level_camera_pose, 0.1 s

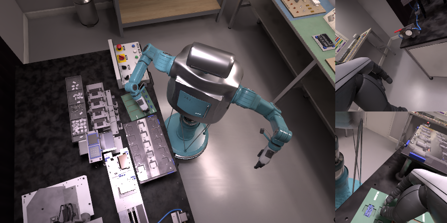R -55 1420 732, 29 93 22, 34 12 -93, 4, tips 15 33 124, 16 60 125, 6 43 74. L 580 1210 304, 0 100 0, 44 0 90, 39, tips 15 -10 124, 15 -84 125, 6 -44 74. Base. Camera 1634, 5 89 44, 100 -6 0
R486855433529593522534512407004t500500500i500500500m500500500 L645802326500600500544500590039t500500500i500500500m500500500 B500500500

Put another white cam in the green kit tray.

R484849432530593520527511404002t500501500i500498500 Lt499501500i500501500
